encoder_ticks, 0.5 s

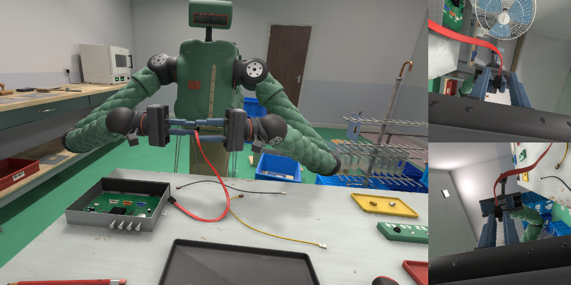R joints 45 33 -49 115 -65 36 41, 675 87 169, 0 100 2, 0 2 -100, 13. L joints 25 43 -24 124 -82 36 55, 693 113 170, 38 -93 0, 0 0 100, 33. Torso joints 574. Camera 1226 234 331, -93 -14 -33, -17 98 5
2559,2426,1487,3354,1303,2455,2513,13,2331,2539,1780,3459,1113,2456,2677,33,574

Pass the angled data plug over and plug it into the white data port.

2707,2486,1393,3336,1182,2538,2647,0,2298,2622,1823,3515,966,2374,2857,33,574
